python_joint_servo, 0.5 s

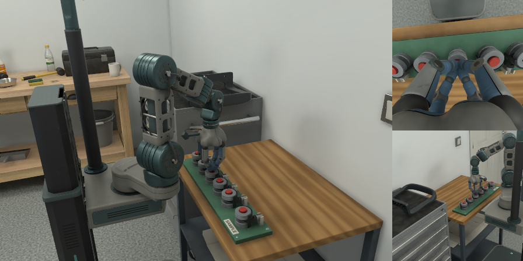R joints 61 -92 -6 134 0 52 -9, 357 -14 91, 0 0 -100, 76 65 0, 2, tips 0 -10 159, 11 0 159, 0 10 160, -11 0 160. Torso joints 504. Base. Camera -38 -1086 714, 28 88 -39, 95 -31 -3
arm.servo_j([1.064, -1.609, -0.113, 2.345, -0.001, 0.912, -0.159])
arm.gripper.move(0.002)
arm.move_thumb(0.000, -0.010, 0.159)
arm.move_index(0.011, 0.000, 0.159)
arm.move_middle(0.000, 0.010, 0.160)
arm.move_ring(-0.011, 0.000, 0.160)
torso.move(0.504)
base.move(0.000, 0.000, 0.000)

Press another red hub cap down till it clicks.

arm.servo_j([1.063, -1.602, -0.089, 2.361, -0.006, 0.871, -0.162])
arm.gripper.move(0.000)
arm.move_thumb(0.000, -0.002, 0.155)
arm.move_index(-0.001, 0.000, 0.153)
arm.move_middle(0.000, -0.003, 0.153)
arm.move_ring(0.002, 0.000, 0.153)
